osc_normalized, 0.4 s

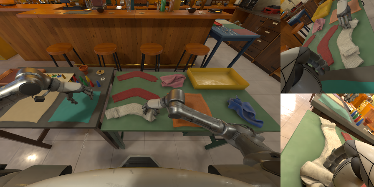R 437 -69 817, 1 3 -100, 31 95 3, 46, tips 14 21 134, 25 84 135, 7 82 135, -11 80 132. L 461 343 940, 0 0 -100, -50 87 0, 69, tips 12 -8 134, 25 -94 135, 7 -93 135, -11 -94 131. Base. Head 0 50. Camera 129 3 1397, 64 0 -77, 0 -100 0

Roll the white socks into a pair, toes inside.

[0.001, 0.026, 0.001, 0.000, 0.000, 0.000, 0.32, 0.009, 0.020, 0.007, 0.001, -0.025, 0.001, 0.000, -0.029, 0.006, 0.000, -0.032, 0.000, 0.000, 0.000, 0.000, 0.000, 0.000, 0.000, -0.34, 0.000, 0.000, 0.000, 0.000, 0.000, 0.000, 0.000, 0.000, 0.000, 0.000, 0.000, 0.000, 0.000, 0.000, 0.000, 0.000, 0.000]
